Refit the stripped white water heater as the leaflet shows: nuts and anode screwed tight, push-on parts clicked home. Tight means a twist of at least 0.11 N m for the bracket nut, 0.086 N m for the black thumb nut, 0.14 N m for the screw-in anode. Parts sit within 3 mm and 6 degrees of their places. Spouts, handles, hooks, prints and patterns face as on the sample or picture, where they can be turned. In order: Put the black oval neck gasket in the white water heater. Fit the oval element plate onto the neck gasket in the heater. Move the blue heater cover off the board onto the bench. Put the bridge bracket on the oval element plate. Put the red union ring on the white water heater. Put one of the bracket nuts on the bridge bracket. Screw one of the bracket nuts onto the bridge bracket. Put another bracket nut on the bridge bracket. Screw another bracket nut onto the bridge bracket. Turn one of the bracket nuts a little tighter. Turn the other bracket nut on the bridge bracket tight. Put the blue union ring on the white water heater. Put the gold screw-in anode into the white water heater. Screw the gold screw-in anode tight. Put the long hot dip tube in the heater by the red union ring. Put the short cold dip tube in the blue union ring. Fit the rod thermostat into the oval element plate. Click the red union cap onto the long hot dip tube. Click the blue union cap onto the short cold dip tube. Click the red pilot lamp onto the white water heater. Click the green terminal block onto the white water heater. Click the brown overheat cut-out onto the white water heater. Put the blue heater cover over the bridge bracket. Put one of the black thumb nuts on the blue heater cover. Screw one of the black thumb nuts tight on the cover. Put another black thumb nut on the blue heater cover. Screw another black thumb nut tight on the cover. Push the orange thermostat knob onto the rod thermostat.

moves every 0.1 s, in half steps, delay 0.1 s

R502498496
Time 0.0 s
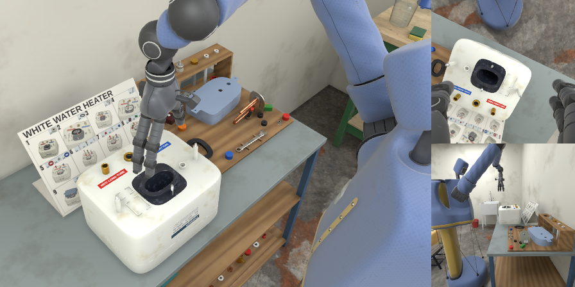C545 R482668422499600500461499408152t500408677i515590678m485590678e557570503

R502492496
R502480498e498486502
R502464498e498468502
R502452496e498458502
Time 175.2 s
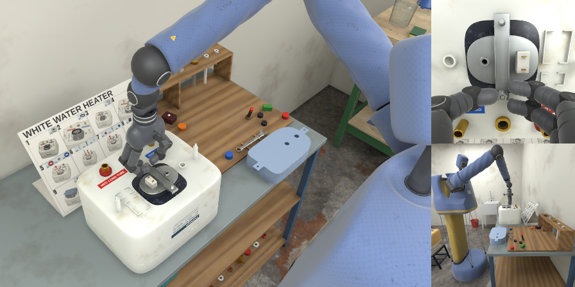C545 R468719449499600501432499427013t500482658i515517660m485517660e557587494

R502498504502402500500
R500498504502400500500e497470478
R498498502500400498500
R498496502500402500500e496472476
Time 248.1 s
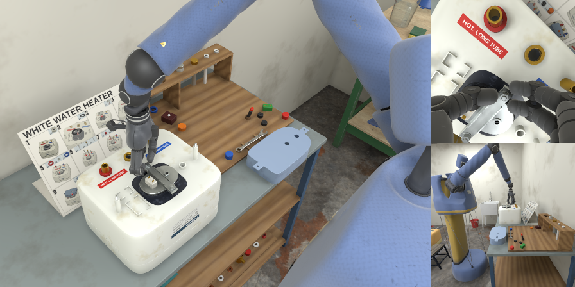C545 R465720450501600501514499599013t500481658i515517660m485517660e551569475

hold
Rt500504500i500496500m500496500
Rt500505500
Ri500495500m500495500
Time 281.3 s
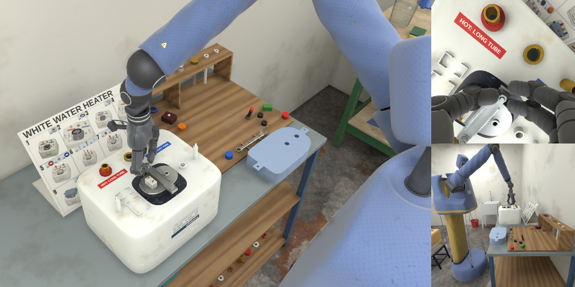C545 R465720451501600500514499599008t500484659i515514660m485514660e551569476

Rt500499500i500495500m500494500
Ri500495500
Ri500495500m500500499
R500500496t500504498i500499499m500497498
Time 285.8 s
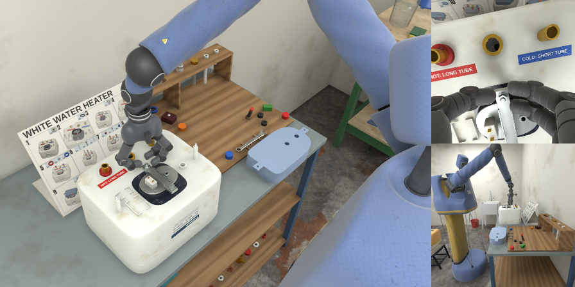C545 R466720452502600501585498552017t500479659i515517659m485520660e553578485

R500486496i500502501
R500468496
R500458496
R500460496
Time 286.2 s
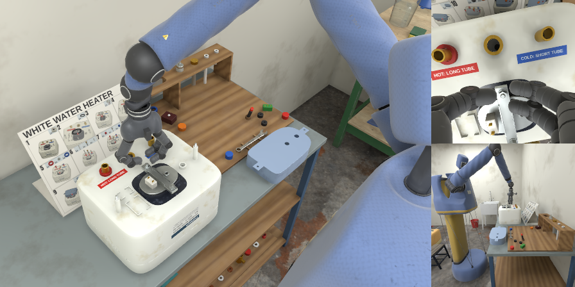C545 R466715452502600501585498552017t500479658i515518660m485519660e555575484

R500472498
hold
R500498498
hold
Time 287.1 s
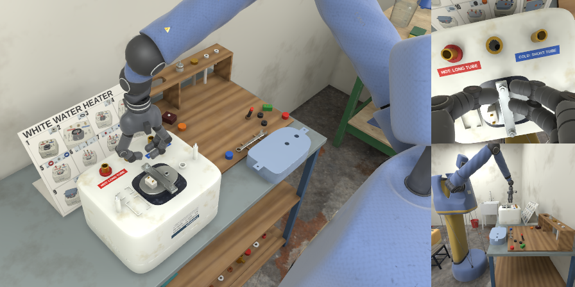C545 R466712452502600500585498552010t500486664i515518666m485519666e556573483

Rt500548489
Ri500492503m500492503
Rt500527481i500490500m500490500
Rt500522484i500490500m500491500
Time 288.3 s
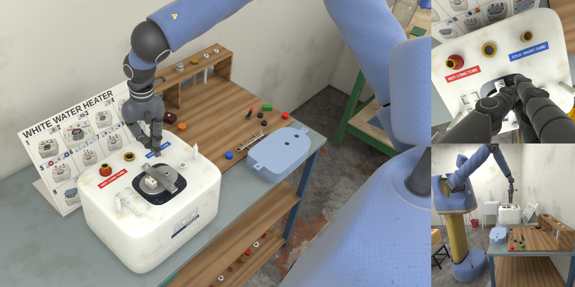C545 R467705456498600496595503530000t500521676i515528692m485527691e566574491

R508498530490558507500i500492499e545536551
R508496528490556507500t500524479m500489499e547532547
R508498530490556507500t500524478
R508498532490556507500t500525477i500493499m500490499
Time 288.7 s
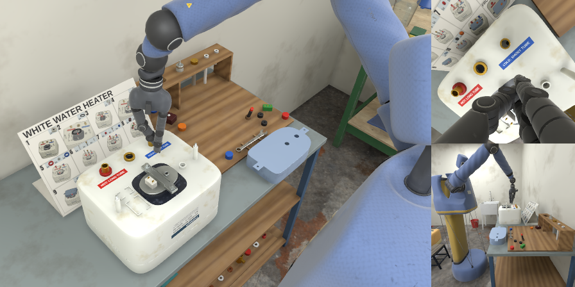C545 R468705463491599491599508493000t500520675i515528692m485527692e574579499

R508498532490558507500
R508498532490558507500t500524477i500494499
R508498532490556507500t500522479e548530535
R510498529490556507500t500524477m500491499
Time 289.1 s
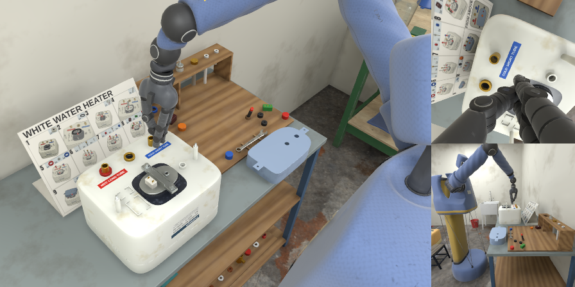C545 R470705471481598489584511446000t500519674i515527691m485526692e588588510

R508498530492556507500t500524478
R508498532492556507500t500525477
R508498532490558507500t500524478e542528523
R511498539488556507500t500525477e546528523
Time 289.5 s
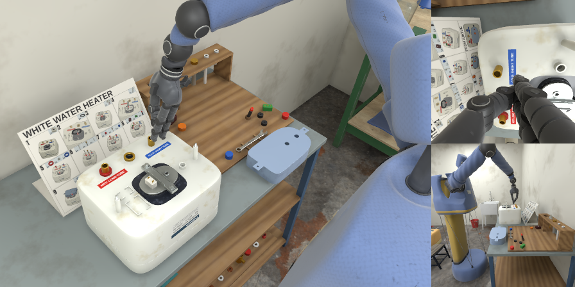C545 R471705478473596492558509419000t500519674i515526691m485525691e594593515

R513498551486554507500t500524478e552534527
R516506569484548505500t500525478e556542528
R519518585482538503500t500524478e560550530
R518530587482534503500t500525478e554556529
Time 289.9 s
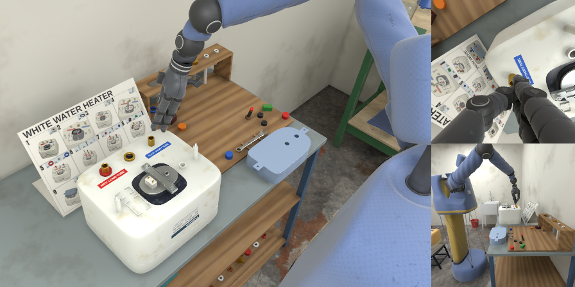C545 R475707492466594494518500402000t500518674i515526691m485525691e608602522

R517536577482536503500e550558527
R516540567478540505500e550562525
R514540563476546506500
R516544565474550506500
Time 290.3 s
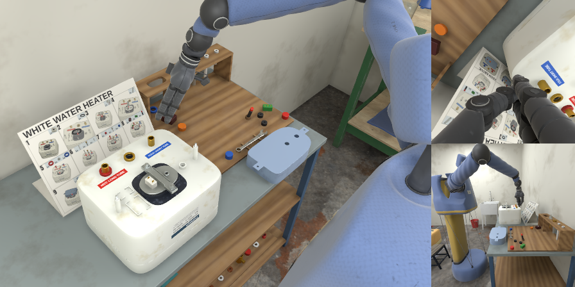C545 R478714508462592490494486401000t500518674i515526691m485525691e616611526

R516548569474552506500t500525479
R519554575474550506500t500525478
R519558579474550506500t500525479e547570513
R517560581474550506500t500525478e541566509
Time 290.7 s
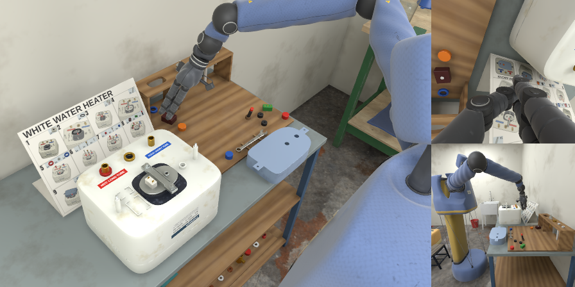C545 R481725523454588487460467415000t500518674i515525691m485525691e627625530

R517558579474548506500t500525479e537566508
R519558579474548506500t500525478e541570507
R519558579474550506500t500525479e532566504
R519560579476550506500t500526478e528566502
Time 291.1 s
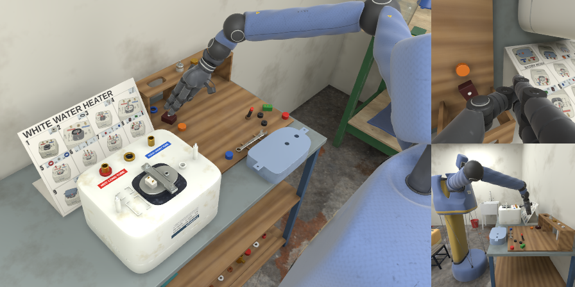C545 R485738541447584488434450443000t500518674i515525691m485525691e635639532

R517560579476550506500t500525479e522566501
R511554571478546505500t500525478e512558501
R504552558480538505500t500525479e502554500
R490538535488526505500t500526478e490540501
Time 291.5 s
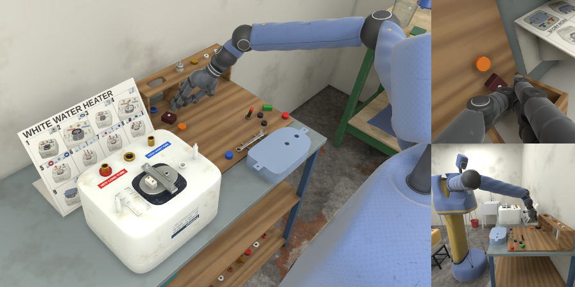C545 R488752559441580493422440480000t500518674i515526691m485525691e640651532

R477524512t500525479
R476510498t500526478
Rt500525479
R498496496t500525478
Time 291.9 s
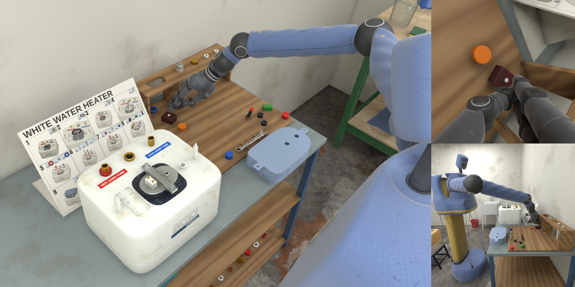C545 R485759564438579495422438493000t500519674i515526691m485525691e636657532

Rt500525479
Rt500526478
Rt500525479
Rt500526478
Rt500525479
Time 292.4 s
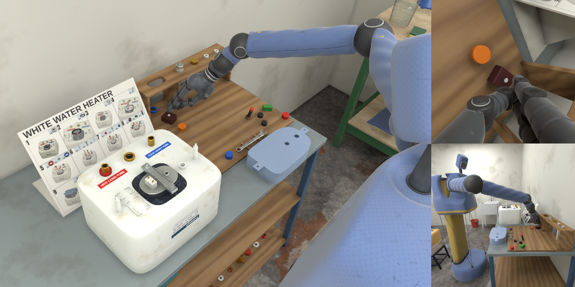C545 R485759564438579495422438492000t500519674i515526691m485525691e636657532

R498502496t500526478
R492514495498500500500t500525479
R482526493t500526478
R469526492t500525479
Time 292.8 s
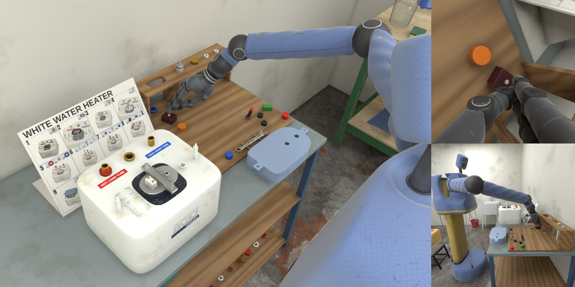C545 R484761564438579495422438493000t500519674i515526691m485525691e635658532

R466518494t500526478
R470510494t500525479
R476506494t500526478
R488508497t500525479
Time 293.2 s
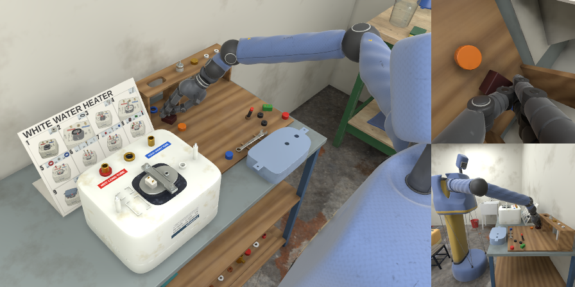C545 R477766563438579494422438493000t500519674i515526691m485525691e628661532

R496510496t500526478
R500506498t500525479
Rt500526478
Rt500525479
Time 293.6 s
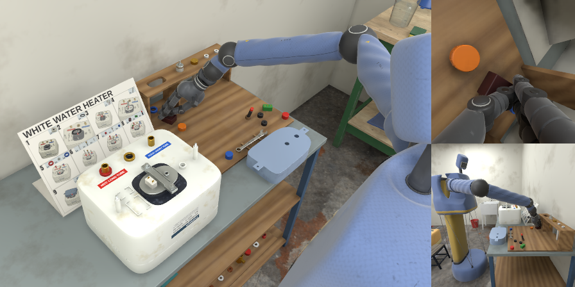C545 R476767563438578495422438493000t500519674i515526691m485525691e626663532

Rt500525478
Rt500525479
R500502496e490498501
R504504498e494500500
R518504505t500525479
R535502512
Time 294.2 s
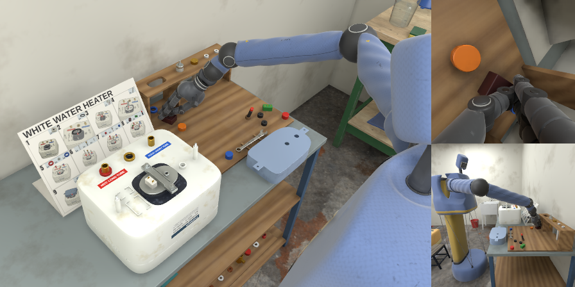C545 R476768563438578495422438493000t500520674i515526691m485526692e626662532

R547502515
R551502517
R553502519
R553504519
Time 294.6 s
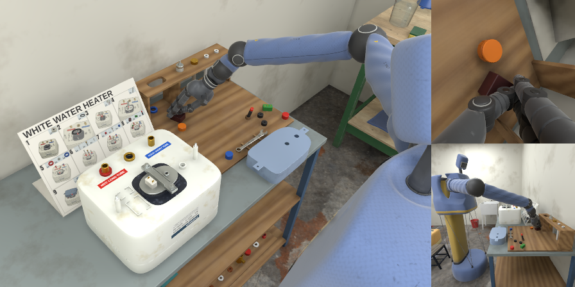C545 R487768567438578495422438493000t500520674i515527691m485526692e636662532

R553504519e532496498
R553504519
R553504519t500524479
R553504519t500524480
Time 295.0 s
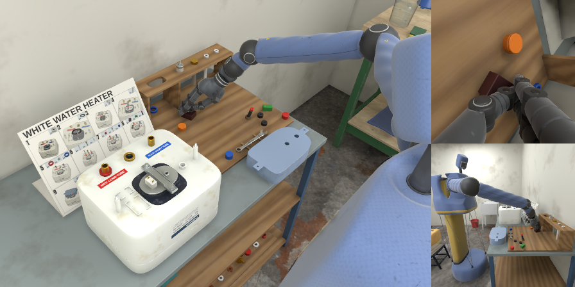C545 R498768572438578495422438493000t500520674i515527691m485526692e644661531

R555504518t500524479
R555504518t500523480
R555504518t500524479
R553504519t500523480e526496496
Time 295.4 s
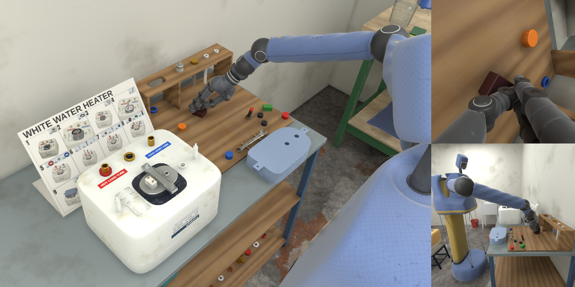C545 R508768576438578495422438493000t500520674i515527691m485526692e651660530

R555504518t500524479
R553506517t500523480
R551506515t500524479
R541500513t500523480
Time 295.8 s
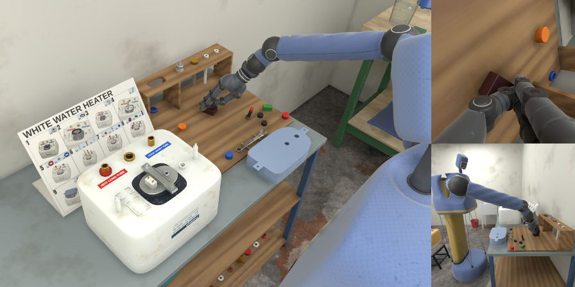C545 R520768580438578495422438493000t500521673i515527691m485527692e660659528

R522480507t500525479
R504456500t500524479
R496434496
R498434496t500524479e504476500
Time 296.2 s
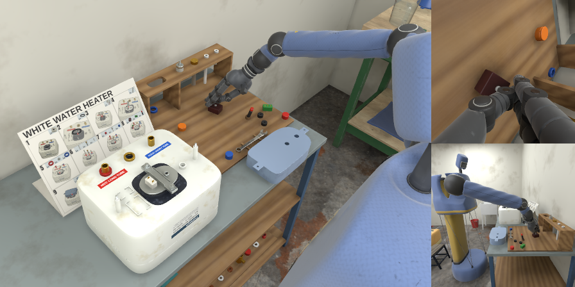C545 R522763581438578495422438493000t500520674i515527691m485526692e662657528

R500460496e496480504
Re492496505
hold
hold
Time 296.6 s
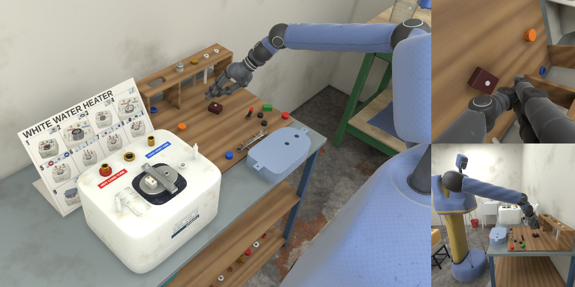C545 R522756581438579495422438493000t500520674i515527691m485526692e663653528

R489496485500502502500
R476496469500506504500
R459496455501512508500
R446498443501516510500
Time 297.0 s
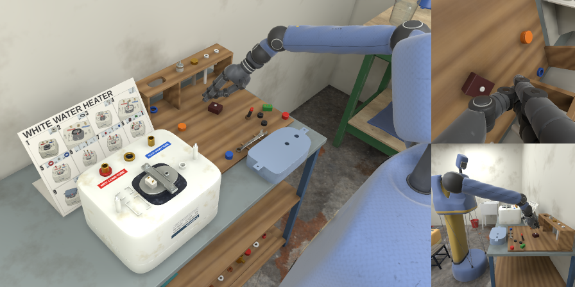C545 R518756578437577497423436495000t500520674i515527691m485526692e664654528

R434498436501518512500e494520500
R426500435501520512500
R416498447503518512500
R411502464503516512500
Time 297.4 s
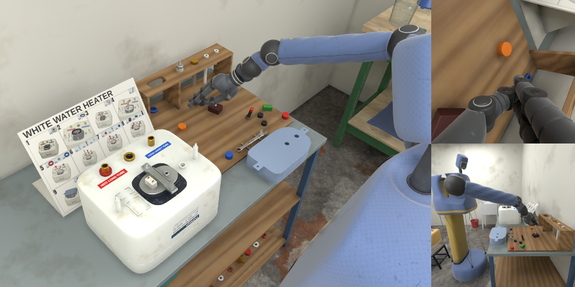C545 R501756564430571507429430506000t500520674i515527691m485526692e660660528

R407506490501518512500e441534510
R411516512501520512500e429532511
R419516523501516512500
R433518522503512510500
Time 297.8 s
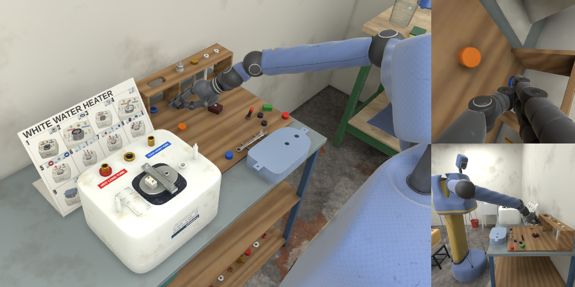C545 R484759565427566516435425514000t500520674i515527691m485526692e650665530

R451516517
R466514508
R484506503
hold
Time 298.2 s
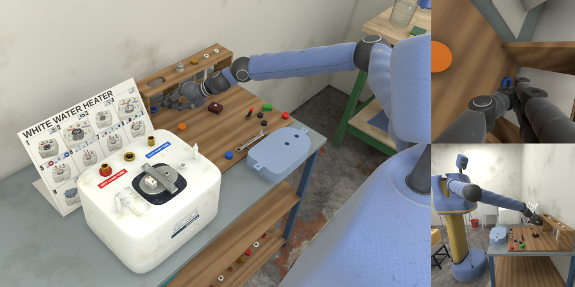C545 R474763568425564519438423516000t500520674i515527691m485526692e640670531

hold
hold
R496510500
R490524503500502500500
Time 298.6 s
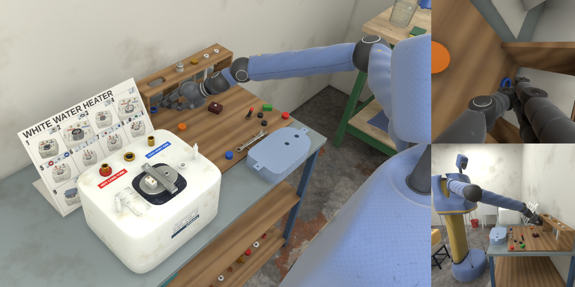C545 R474764569425564519438423516000t500520674i515527691m485526692e638671531

R484534503e468518500
R478534503
R472520504
R470506506
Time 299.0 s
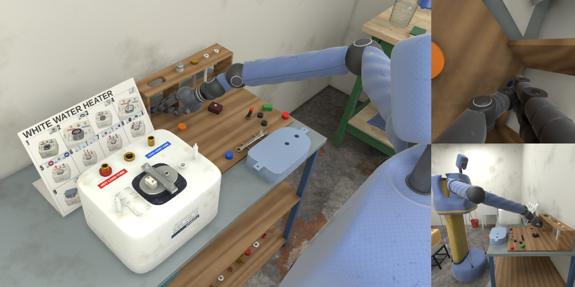C545 R470771570425564519438423516000t500520674i515527691m485526692e634673530

R476500504
R486506501
R494510500
R498510498
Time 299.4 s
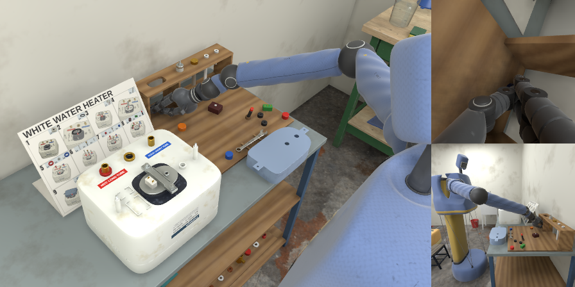C545 R466773571425564520439423516000t500520674i515527691m485526692e628676530

R500506496
hold
hold
hold
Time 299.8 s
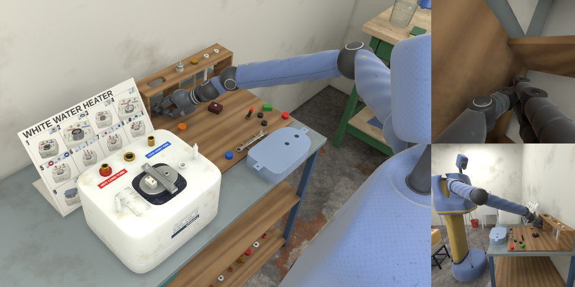C545 R465774571425563520439423516000t500520674i515527691m485526692e628676530

R500502498
R502504498
R516502493t500524479
R531502490
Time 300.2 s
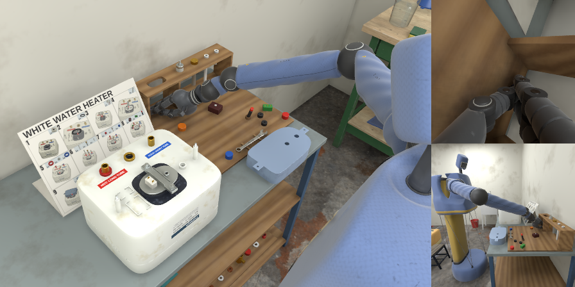C545 R467774571425563520439423516000t500520674i515527691m485527692e629677530

R545502487e536496500
R553502485
R555502482
R555502482
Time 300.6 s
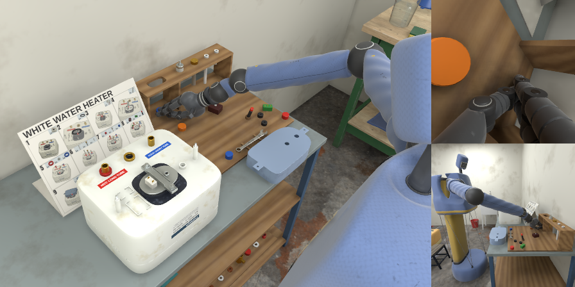C545 R477774568425563520439422516000t500520674i515527691m485528692e639675530

R553502483
R553502485
R555502484e546492495
R555502484
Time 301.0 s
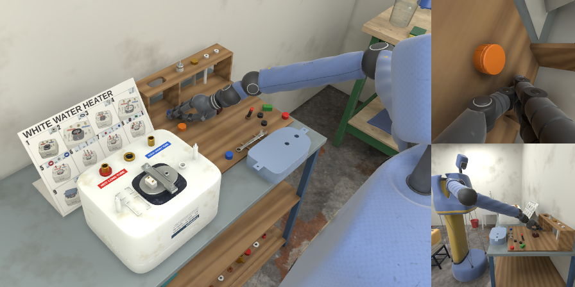C545 R486774566425563520439422516000t500521673i515527691m485528692e647675529

R555502482
R555504482
R555504482
R555504484t500523480
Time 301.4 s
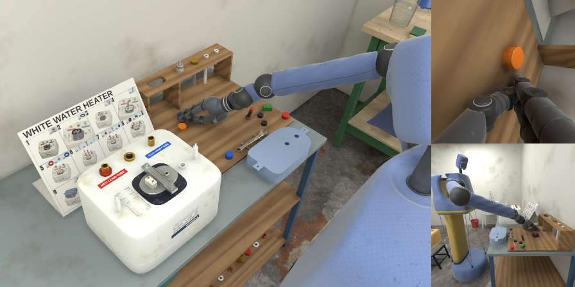C545 R497774563425563520439422516000t500521673i515527691m485528692e658674527

R551504485t500524479e543494489
R545500485t500523480e534490492
R527482490t500524479
R508460495t500523480
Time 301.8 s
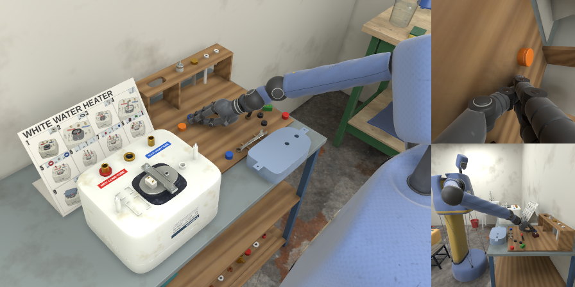C545 R507773560425563520439422516000t500520674i515527691m485527692e669671525

R498438498t500524479
R498432498
R500456498
R500482498
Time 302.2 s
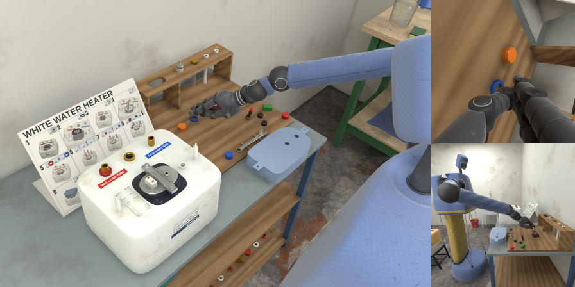C545 R507762560425563520439423516000t500520674i515527691m485527692e671667525

hold
hold
R500484496
R500468496e500482502
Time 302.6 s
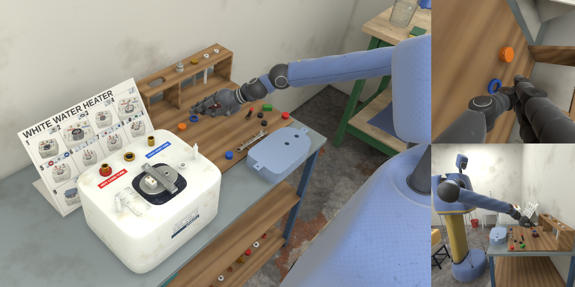C545 R507762560425564520439423516000t500520674i515527691m485527692e671667525

R500454496e502476502
R500446498e506480500
R500452500e510490497
R500466498e506494498
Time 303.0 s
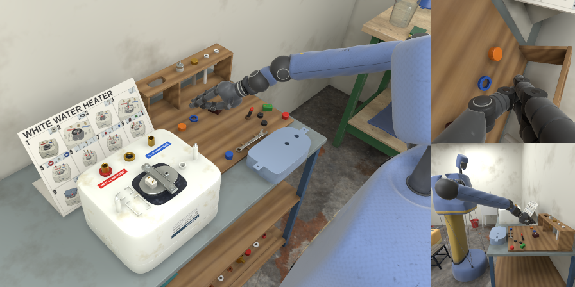C545 R507752560425563520439423516000t500520674i515527691m485527692e673662524

R500482496
hold
R500498498
hold
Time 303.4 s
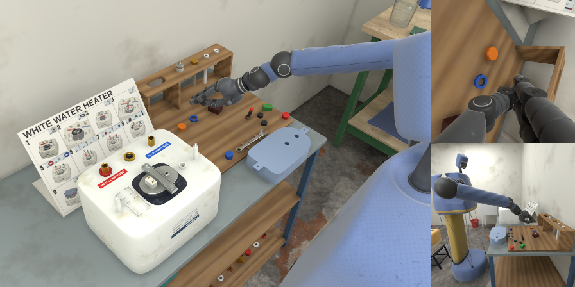C545 R507750560425564520439423516000t500520674i515527691m485527692e674662524

hold
hold
hold
R500494496
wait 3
Rt500515486i500499500m500495500
Rt500493499i500516500m500517500
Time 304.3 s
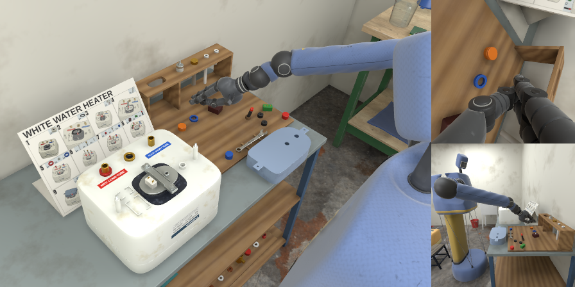C545 R507749560425564520439423516000t500520674i515527691m485527692e674661524

Rt500455510i500545495m500536497
Rt500413509i500556491m500561489
Rt500403501i500556487m500556487
Rt500429491i500532490m500535490
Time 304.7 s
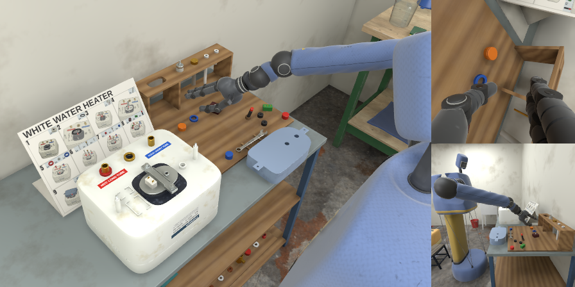C545 R507749560425564520439423516107t500443685i515572687m485573687e674661524

Ri500518493m500517493
Rt500487495i500510496m500509496
Rt500496499i500509495m500509495
Rm500506497
